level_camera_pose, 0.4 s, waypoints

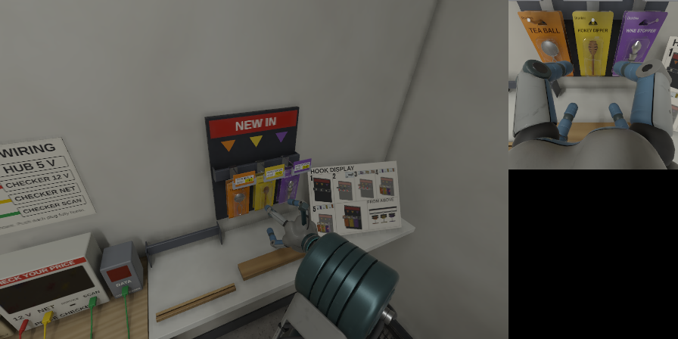R 90 507 560, -38 24 89, 72 69 12, 99, tips 0 -59 158, 58 0 157, 0 59 157, -58 0 157. Base. Camera 728, 0 50 87, 100 0 0
R522627390462524589572569512099t500500500i500500500m500500500r500500500 B500500500

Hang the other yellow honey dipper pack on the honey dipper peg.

R523626390462524589572569512098
